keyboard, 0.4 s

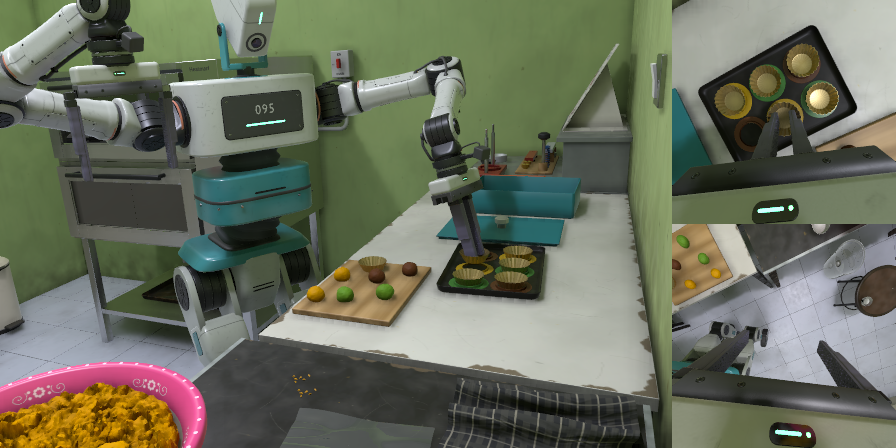R -352 145 931, 0 100 0, -83 0 -56, 128. L 261 396 1109, 22 96 -19, -66 0 -75, 19. Base. Camera 438, -2 28 96, 100 7 0

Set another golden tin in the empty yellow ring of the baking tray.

L> f14 s1
